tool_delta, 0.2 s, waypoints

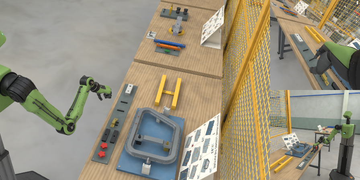R -87 1284 1463, 7 99 13, 93 -11 34, 23, tips 15 21 124, 15 74 126, 6 43 74, -10 40 66. Base. Camera 1403, 5 63 77, 100 -8 0

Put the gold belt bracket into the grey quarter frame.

R463508497495509527501t500499500i500500500m500500499r500500500 B500500500
